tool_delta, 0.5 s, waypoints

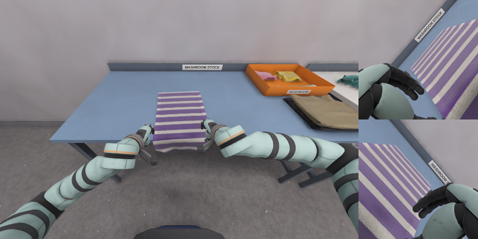R 109 410 309, -3 97 25, -11 -25 96, 44, tips 13 11 104, 18 68 106, 4 68 106. L -120 418 290, 4 94 33, -10 33 -94, 38, tips 13 -14 104, 17 -64 105, 3 -65 105. Base. Head 0 34. Camera 1296, 0 72 69, 100 0 0

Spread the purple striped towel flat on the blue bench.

R512552496513498512501t500499500i500501500 L517438496477497488501m500500500 B501500500 E500499
